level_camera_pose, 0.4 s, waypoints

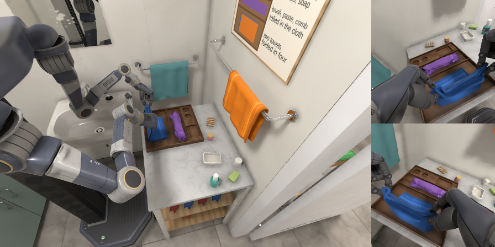R -200 704 638, -21 92 34, 95 11 30, 0, tips 13 38 125, 20 52 126, 7 45 63, -10 43 56, -22 42 50. L -233 705 787, -3 92 -40, -98 -10 -16, 0, tips 12 -38 123, 17 -56 125, 7 -45 63, -10 -43 56, -22 -42 51. Base. Camera 850, -1 74 67, 100 1 0
R450676409479592534595511530000t500500500i500500500m500500500r500500500l500500500 L442676447497592460402490484000t500500500i500500500m500500500r500500500l500500500 B500500500

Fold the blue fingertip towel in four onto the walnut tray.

R450679409477591534595512530000t503514495i500485495 L442679447496592460402488484000t504491497i501510496m500500501
